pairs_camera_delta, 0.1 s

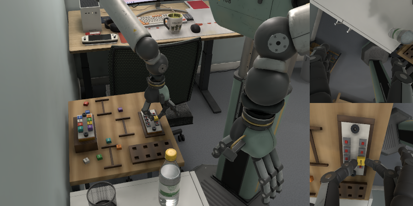R 5 51 1204, -1 80 60, 92 -23 32, 13, tips 0 -17 145, 23 82 143, 0 14 147, -23 82 143. L 196 152 688, -1 80 60, -65 -46 60, 126, tips 0 76 145, 23 -74 147, 0 -74 147, -23 -74 147. Camera 1629, 1 -80 -60

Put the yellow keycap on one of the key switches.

R: position x=+0 y=+1 z=+0 grip=+2 thumb thumb_x=+0 thumb_y=-1 thumb_z=+0 index index_x=+0 index_y=+0 index_z=+0 middle middle_x=+0 middle_y=+1 middle_z=+0 ring ring_x=+0 ring_y=+0 ring_z=+0 | L: position x=+0 y=+0 z=+0
